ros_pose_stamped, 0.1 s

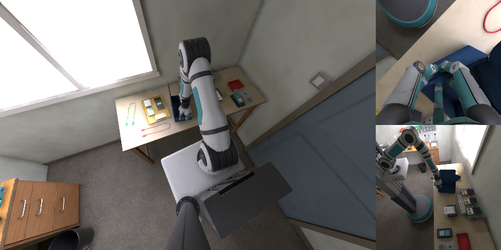R 504 -69 919, 0 0 -100, 99 -17 0, 16, tips 0 -13 145, 13 -6 146, 8 16 147, -9 14 146, -13 -8 145. Base. Camera 1 158 1824, 41 -21 -89, -44 -90 0
pose: {position: {x: 0.5044, y: -0.0691, z: 0.9192}, orientation: {x: 0.765, y: 0.644, z: 0.000, w: 0.000}}
gripper: {position: 0.0158}
thumb: {thumb_x: 0.0000, thumb_y: -0.0129, thumb_z: 0.1449}
index: {index_x: 0.0129, index_y: -0.0062, index_z: 0.1458}
middle: {middle_x: 0.0082, middle_y: 0.0157, middle_z: 0.1466}
ring: {ring_x: -0.0094, ring_y: 0.0142, ring_z: 0.1463}
little: {little_x: -0.0133, little_y: -0.0084, little_z: 0.1453}
base: {forward: 0.0000, left: 0.0000, turn_left: 0.000}

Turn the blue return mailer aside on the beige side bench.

pose: {position: {x: 0.5109, y: -0.0719, z: 0.9195}, orientation: {x: 0.748, y: 0.664, z: 0.000, w: 0.000}}
gripper: {position: 0.0006}
thumb: {thumb_x: 0.0000, thumb_y: -0.0130, thumb_z: 0.1449}
index: {index_x: 0.0108, index_y: -0.0032, index_z: 0.1444}
middle: {middle_x: 0.0076, middle_y: 0.0105, middle_z: 0.1447}
ring: {ring_x: -0.0074, ring_y: 0.0106, ring_z: 0.1445}
little: {little_x: -0.0122, little_y: -0.0043, little_z: 0.1440}
